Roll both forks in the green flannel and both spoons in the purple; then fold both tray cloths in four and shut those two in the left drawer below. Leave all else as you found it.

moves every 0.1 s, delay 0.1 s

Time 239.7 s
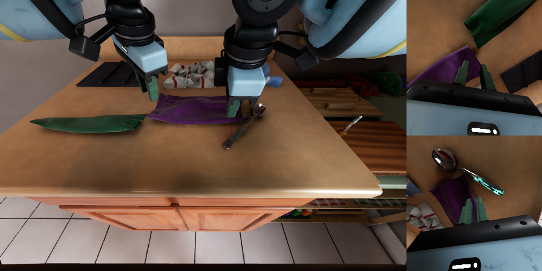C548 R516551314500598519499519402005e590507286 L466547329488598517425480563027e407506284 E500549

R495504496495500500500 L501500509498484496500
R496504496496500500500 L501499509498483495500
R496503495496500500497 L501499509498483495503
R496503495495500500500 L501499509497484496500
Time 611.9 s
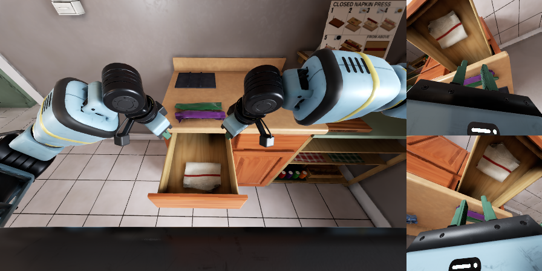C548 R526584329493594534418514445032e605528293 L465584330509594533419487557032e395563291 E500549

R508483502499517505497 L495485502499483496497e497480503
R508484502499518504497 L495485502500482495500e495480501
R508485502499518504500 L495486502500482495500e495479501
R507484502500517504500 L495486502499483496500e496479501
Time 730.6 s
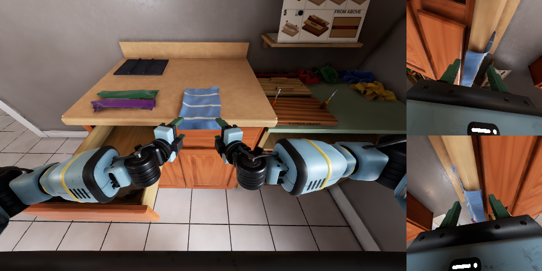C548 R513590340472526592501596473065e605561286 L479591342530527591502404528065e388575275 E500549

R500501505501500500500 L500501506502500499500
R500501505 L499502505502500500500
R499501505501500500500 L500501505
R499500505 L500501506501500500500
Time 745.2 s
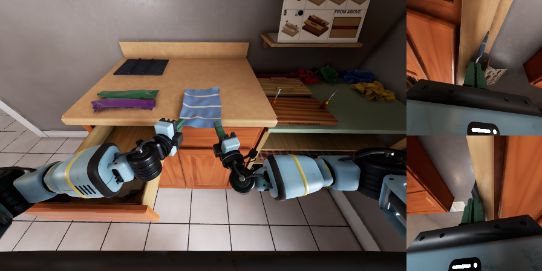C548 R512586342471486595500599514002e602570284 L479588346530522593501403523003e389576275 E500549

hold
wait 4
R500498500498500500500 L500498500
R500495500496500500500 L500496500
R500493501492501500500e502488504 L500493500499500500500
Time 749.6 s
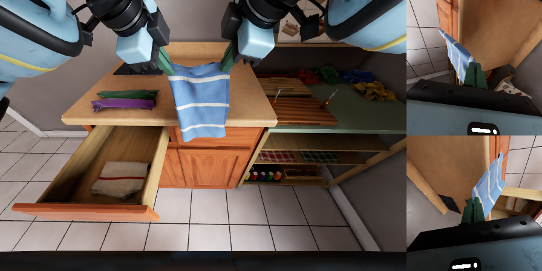C548 R513536335474583549502552414002e597519289 L479539338527582550502448585003e402533292 E500549

R500512499498500500500e502503500 L499512499
R500506500499500500500 L500507500
L500502500
hold
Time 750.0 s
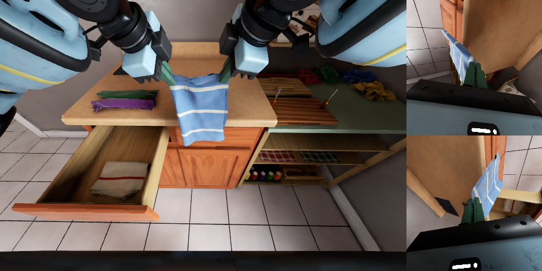C548 R513540335474584548502550413002e597520289 L479544338527583548502450586003e402535292 E500549

hold
hold
hold
hold
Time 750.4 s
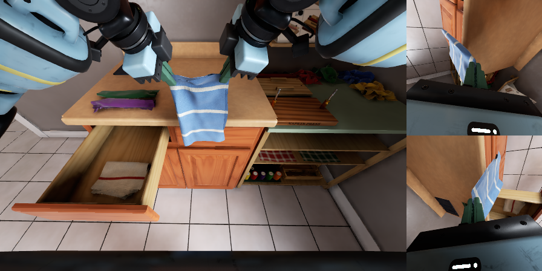C548 R513540335474584548502550413002e597520289 L479544338527583548502450586003e402535292 E500549

hold
R500504501 L500503501
R500509502 L500507502499500500500
R500513504499500500500 L500512503e498502499
R500515505 L500514504499499500500
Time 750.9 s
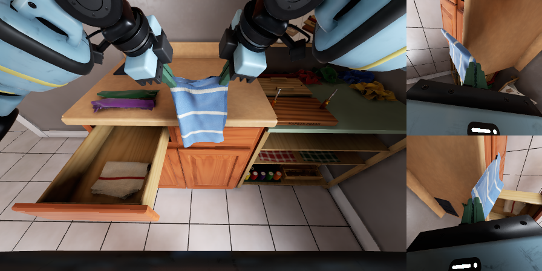C548 R512543336474584547502549413002e598522290 L479547339527584547502450587003e401536292 E500549

R500517508498500501500 L500515506498499500500
R500518510498500501500 L500515509497500500500
R500516514497500500500 L501515513496500500500
R500515516496500500500 L500514515496500500500
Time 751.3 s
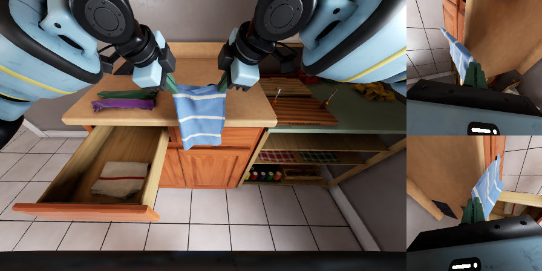C548 R512551341473585545501547412002e597526291 L479553343527586544501454589003e402539292 E500549

R499513517496500500500 L500513516496500500500
R500512518496500500500 L500512517496500500500
R500510518496500500500 L500510518497500500500
R500509518497500500500 L500507518497500500500
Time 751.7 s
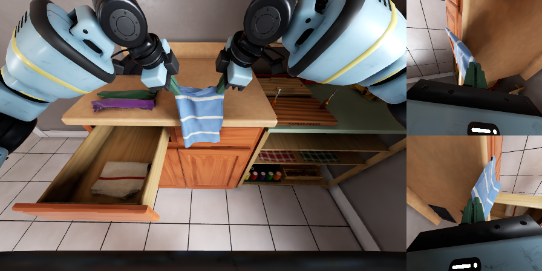C548 R512556348473588539501541409002e593529293 L479559350527588539502459591003e405541293 E500549

R500506519498500500500 L500505518
R500504519 L500504518498500500500
R499503519499500500500e490498503 L500504518
R499503519498500500500 L501503518499500500500
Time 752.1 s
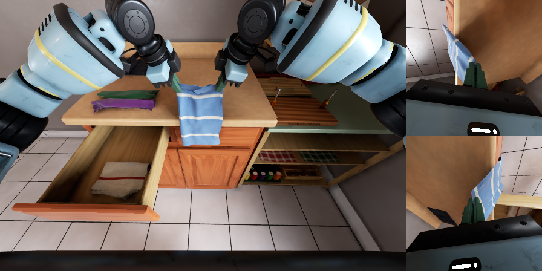C548 R512558356473589537502538408002e589530295 L479561358527589536502462592003e409541295 E500549

R500503518 L500502518498500500500
R500503518499500500500 L500502518
R500503519498500500500 L500502518499500500500
R500502518 L500502518499500500500
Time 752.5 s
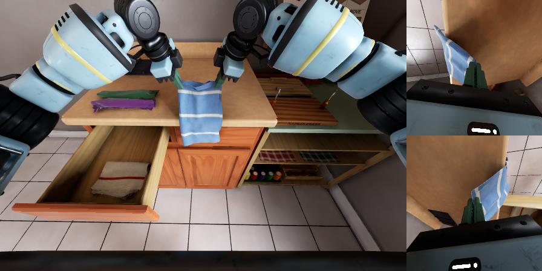C548 R512560364473590534502535407002e583530297 L479562366527590534502464593003e414540297 E500549

R500502518 L500502518499499500500
R500502517 L501501517
R500501517 L500501516
R499500516501500500500 L500500516501500500500
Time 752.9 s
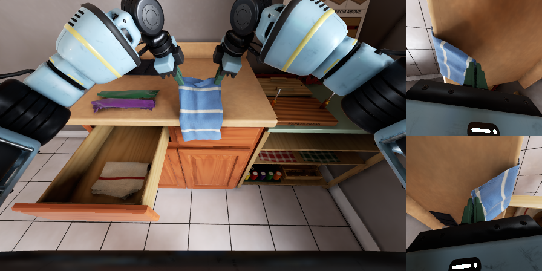C548 R512561372473590533502535406002e577531298 L479563373526591533501465594003e420539298 E500549

R499499516502500500500 L500499516502500500500
R500499516503501500500 L501499516503500500500
R500499515 L501499515
R500500515502500500500 L500499515502500500500
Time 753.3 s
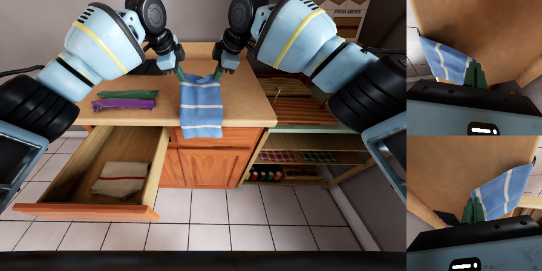C548 R512560379473589536501537407002e571530299 L479563380526590536501463593003e426537299 E500549

R500499514503500500500 L500499514502500500500
R500499513 L500499513502500500500
R500499510501500500500 L500499511
R500500507501500500500 L500499508501500500500
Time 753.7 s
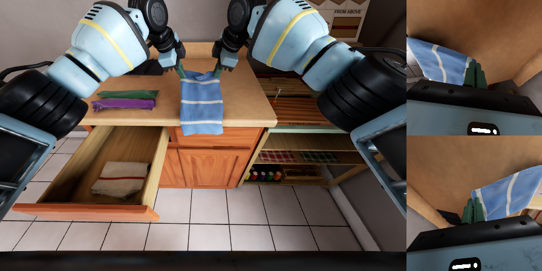C548 R512560384473588538501540408002e565530299 L478563386526589538502460592003e431535299 E500549

R500500504 L500500504501500500500
hold
hold
hold
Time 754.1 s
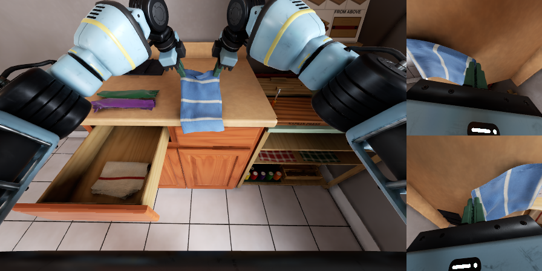C548 R512560385473588539501541409002e564530299 L478563387526588539502459591003e431535300 E500549

hold
hold
hold
hold
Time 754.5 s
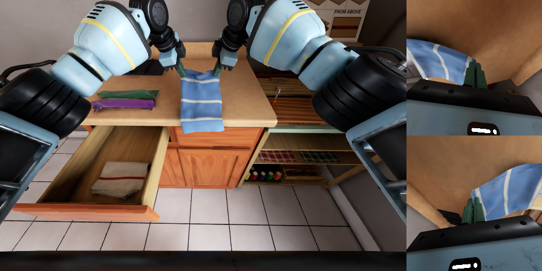C548 R512560385473588539501541409002e564530299 L478563387526588539502459591003e431535300 E500549

hold
hold
hold
hold
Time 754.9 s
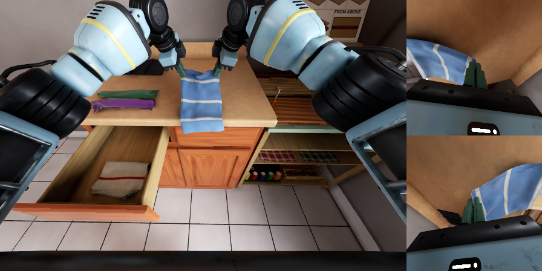C548 R512560385473588539501541409002e564530299 L478563387526588539502459591003e431535300 E500549

R500499502501500500500 L500499501501500500500
R500499504502500500500 L500498503502500500500
R500498505504500500500 L500498505504500500500
R499498506505500500500 L501498507505500499500
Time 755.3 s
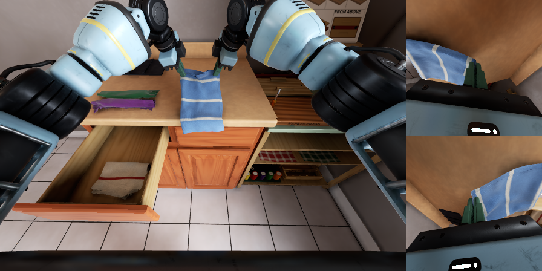C548 R512560387473587542501543410002e565530299 L478562388526587542502456590003e431535300 E500549

R500497507506500500500 L500498508506500499500
R500497508507500500500 L500497508507500500500
R500497508507500500500 L500498508506500500500
R500498507506500499500 L500498507506500500500e495500500
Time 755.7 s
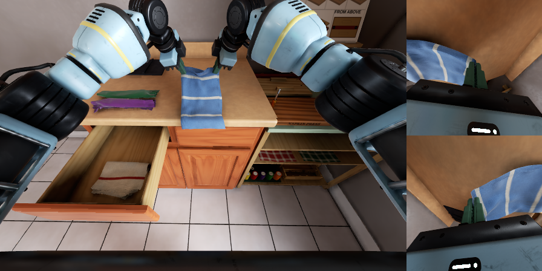C548 R512558390473582550501552415002e567531299 L478561391527583549501448586003e429537299 E500549

R500498505505500499500e503497500 L500498506505500500500e495500499
R499498504503500500500 L499498504503500499500e497500500
L500499502
hold
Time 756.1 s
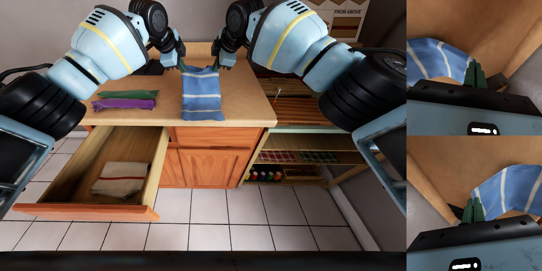C548 R511558392474580553502556417002e567530299 L478560393527580553501444583003e428537299 E500549

hold
hold
L500500500
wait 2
R501496496 L500496495
R501491491 L500491490
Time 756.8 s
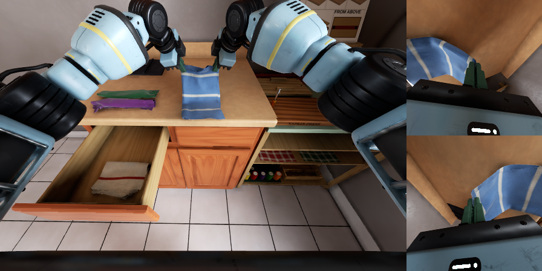C548 R511557391473580553501556417002e568530299 L478560392527580553501444583003e427536299 E500549

R501486485 L499486485500500501500
R500483480 L500483481
R501480478 L500481478
R501479477500499500500 L500480477
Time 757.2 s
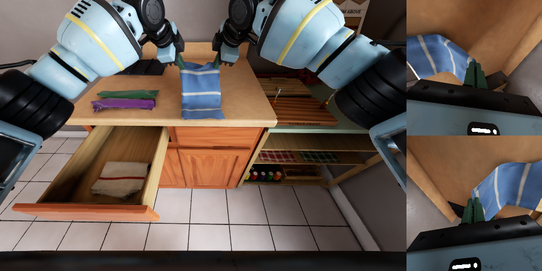C548 R512550383474580554501556417002e575527297 L479553385526580554501444583003e421535298 E500549

R501479476 L500480476
R501481475 L501481475
R501483474e517488493 L500483473500500501500
R500485472 L500486472e485492495
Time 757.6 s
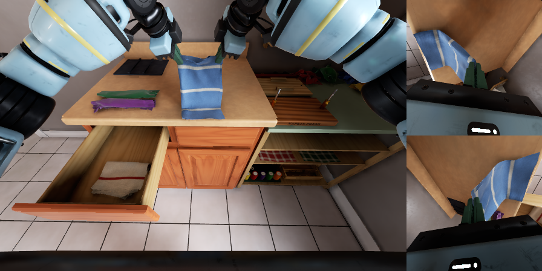C548 R512541372473580554502557418002e583522295 L479544374526580554502444583003e415532297 E500549

R500488470 L500489471
R501490470 L500491471
R501491472 L500492472
R501493474 L500493474
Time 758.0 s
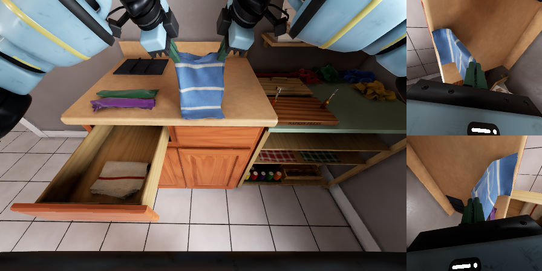C548 R513536359473580554502557418002e590519292 L479539361526580554502444583003e409530294 E500549

R500495479 L500495479500500500500
R500496485 L500496485
R500498492 L500498492
hold
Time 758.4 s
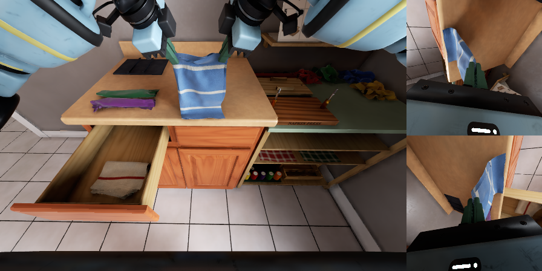C548 R513534352473580554502556417002e592518291 L479537354527580554502444583003e407529293 E500549

hold
hold
hold
hold
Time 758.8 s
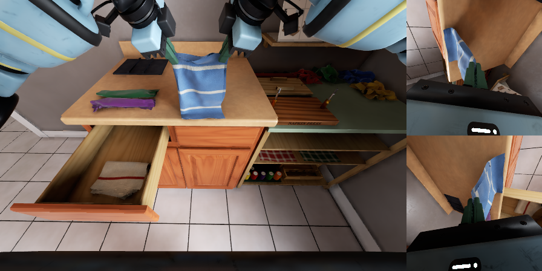C548 R513534352473580554502556417002e592518291 L479537354527580554502444583003e407529293 E500549

hold
hold
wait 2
L500500499
R500500496 L500500496
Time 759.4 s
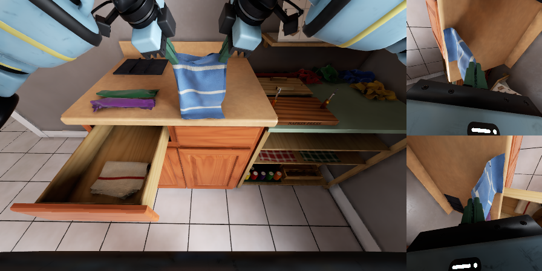C548 R513534352473580554502556417002e592518291 L479537354527580554502444583003e407529293 E500549

R500499492 L500500492
R500499488e506497497 L500500488
R501500485500501500500e507495496 L500501485
R501500484 L500501484
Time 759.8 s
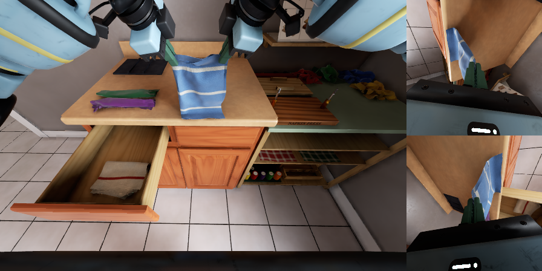C548 R513535349473580554502556417002e595517290 L479537350527580554502444583003e405530293 E500549

R500501484 L500501484
R500500487499500501500 L500500487
R500500490 L500500491
R500500495 L500500495
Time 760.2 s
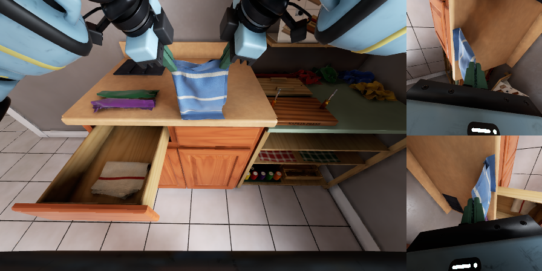C548 R513535343473580554501556417002e597517289 L480538344527580554502444583003e403530292 E500549

hold
R500500500
hold
hold
hold
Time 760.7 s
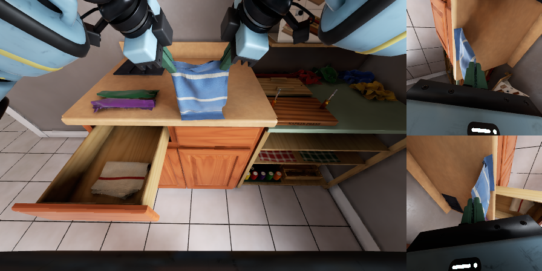C548 R513535342473580553501556417002e597517289 L480538343527580553502444583003e403530292 E500549

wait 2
L500500499
R500500496 L501500496
R500500492 L500499492
R501499487499500499500 L500499488499500500500
R501499484 L500499485
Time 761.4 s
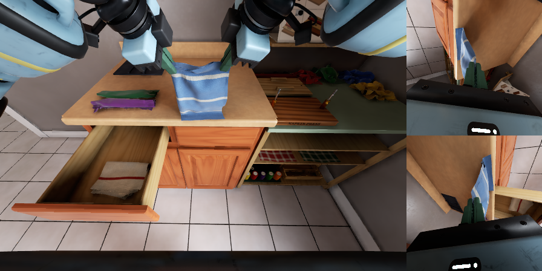C548 R513535338473580553501555417002e597517288 L480537340527580553502445583003e402530291 E500549

R500499483499500500500 L500499483498500500500
R500499484498500500500 L500499484
R501499487 L500500487
R501500490 L500500490499500500500
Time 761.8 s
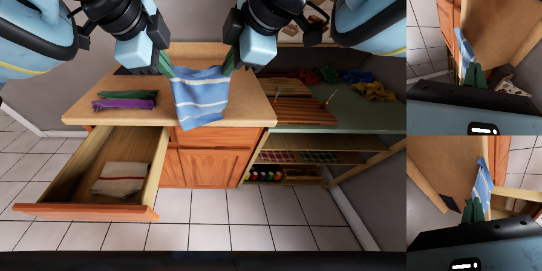C548 R513534332474582551501554416002e599516288 L480537334527581552502446584003e401530291 E500549

L500500495
L500500498
R500500500
hold
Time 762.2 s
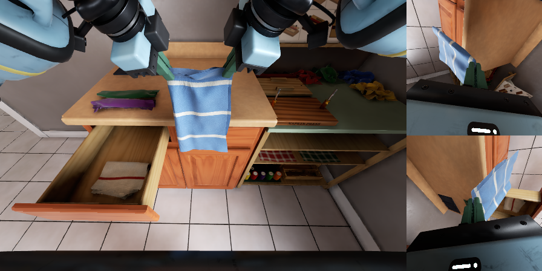C548 R513534330474582551501553416002e599516287 L480537332527582551502447585003e401530291 E500549

hold
hold
hold
hold
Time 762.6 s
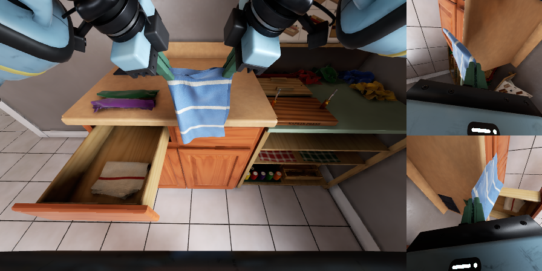C548 R513534330474582551501554416002e599516287 L480537332527582551502447585003e401530291 E500549

hold
hold
hold
hold
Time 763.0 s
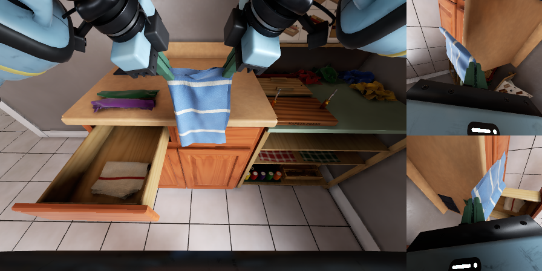C548 R513534330474582551501554416002e599516287 L480537332527582551502447585003e401530291 E500549

hold
hold
hold
hold
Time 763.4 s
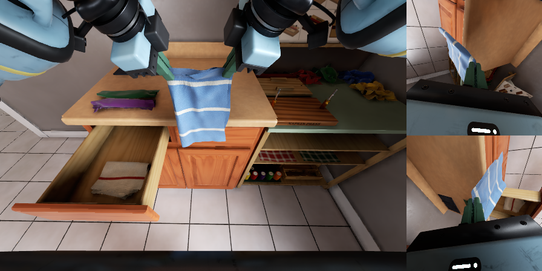C548 R513534330474582551501554416002e599516287 L480537332527582551502447585003e401530291 E500549

hold
hold
hold
hold
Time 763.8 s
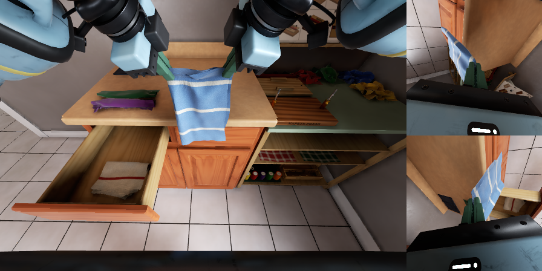C548 R513534330474582551501554416002e599516287 L480537332527582551502447585003e401530291 E500549

hold
hold
hold
hold
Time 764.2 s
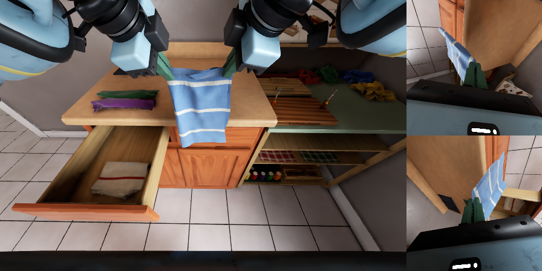C548 R513534330474582551501554416002e599516287 L480537332527582551502447585003e401530291 E500549

hold
hold
hold
hold
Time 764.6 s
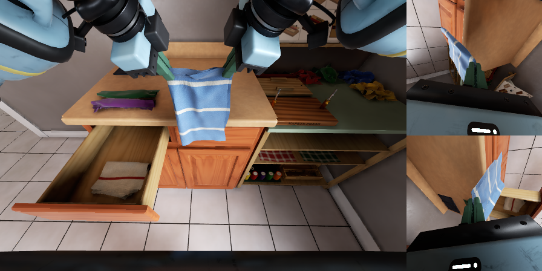C548 R513534330474582551501554416002e599516287 L480537332527582551502447585003e401530291 E500549

hold
hold
hold
hold
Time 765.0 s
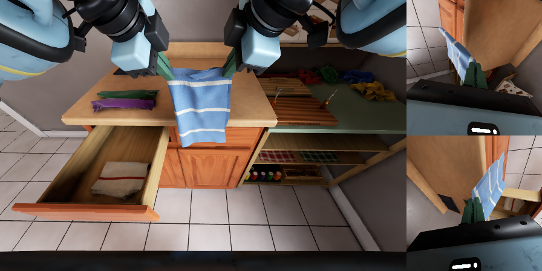C548 R513534330474582551501554416002e599516287 L480537332527582551502447585003e401530291 E500549

hold
hold
hold
hold
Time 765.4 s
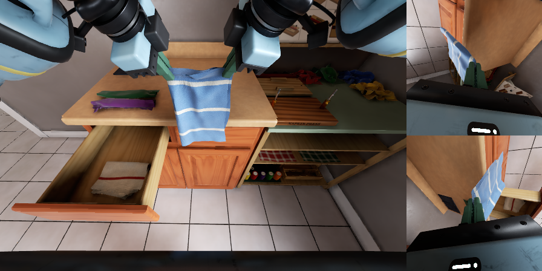C548 R513534330474582551501554416002e599516287 L480537332527582551502447585003e401530291 E500549

hold
R500504503 L500505503
R499510506499500500500 L500510506499500500500
R499516509498500500500e500506502 L500516509498500500500
R499520511497500500500e499508503 L500519511498500500500
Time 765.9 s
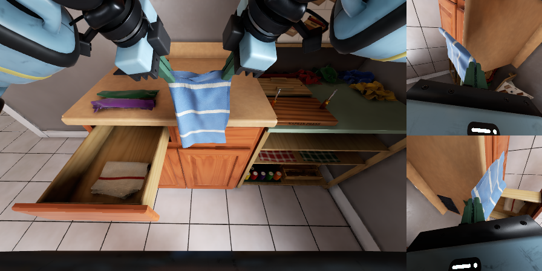C548 R513538333474582550502552415002e599518288 L480541334527582550502448585003e401532291 E500549

R500522513497500500500e499512504 L500522513497500500500
R500523515497499500500e497513505 L500522515497500500500
R500521517497500500500e496512505 L500522517497500500500
R499520518497500500500e495511505 L500520519496499500500
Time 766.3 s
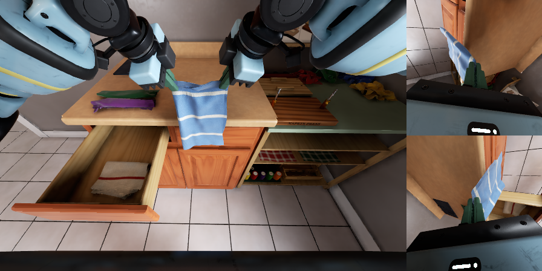C548 R513548339473585546502548412002e598523290 L480550341527585546502452588003e401537292 E500549

R499519520496500500500e494510505 L500518521495500500500
R500516523495500500500 L500515522495500500500
R500514524495500500500 L500514524496500500500
R499512525496500500500 L500512525496500500500
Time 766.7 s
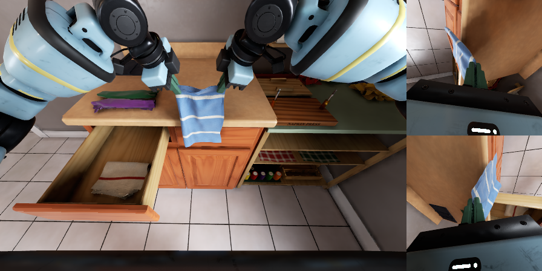C548 R513556349473588540502541409002e594527293 L480558350527588540502458591003e405540294 E500549

R499509526497500500500 L500508526497500500500
R499507527497500500500 L500506526497500500500
R500506528 L500505526497500500500
R499505528498500500500 L499504527498500500500
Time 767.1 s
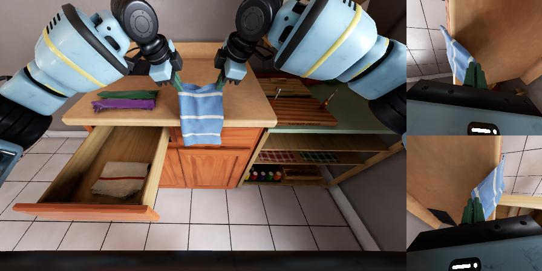C548 R512559360473590535502537407002e587530295 L479562362527590535502463593003e412540296 E500549

R499504528498500500500 L500503528498500500500
R499503528498501500500 L500502528
R500501529501501500500 L500501528501499500500
R499500529503500500500 L500500528503499500500
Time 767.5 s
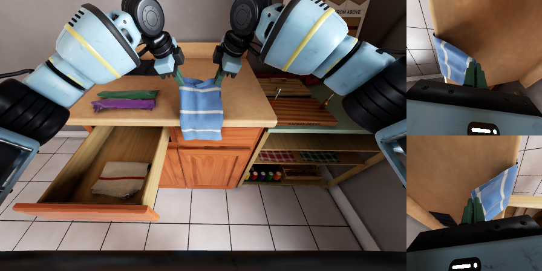C548 R512561373473591533502535406002e576530298 L479563374526590534502465594003e421538298 E500549

R499499527504500500500 L500499527504500500500
R499499525504500500500 L500498526504500500500
R500499521504500500500 L500498521503500499500
R500499515 L501499515502500499500
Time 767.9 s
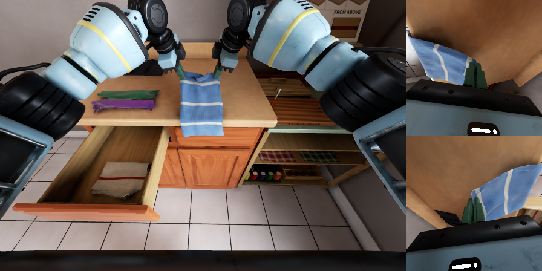C548 R512561383473589538502540408002e566530299 L479563385527589538502460592003e429536299 E500549

R500499508 L500499508
hold
L500500500
hold
